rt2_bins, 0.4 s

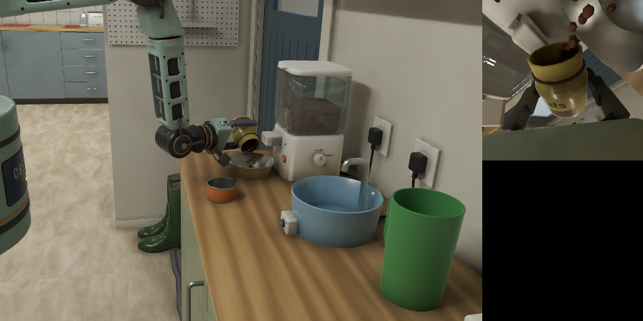R 694 259 100, 90 42 -8, -26 38 -88, 67. Camera 401 -932 472, 21 91 -35, 98 -21 4

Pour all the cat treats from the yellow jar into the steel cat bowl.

0 127 123 126 156 140 126 59
